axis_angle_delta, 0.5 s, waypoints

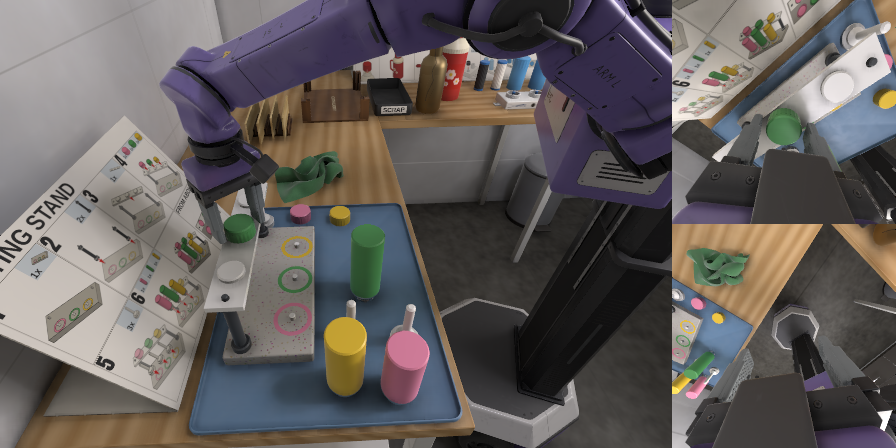R 394 -117 380, 0 0 -100, -41 -91 0, 94. L 601 395 172, 0 0 -100, -49 -87 0, 60. Camera 317 741 529, 25 -71 -66, -95 -32 -1

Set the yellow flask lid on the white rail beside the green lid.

right position: 0.0 0.0 0.0
left position: -2.0 -5.5 3.2; rotation: -0.01 -0.05 -1.00 3.3; gripper: 6.4
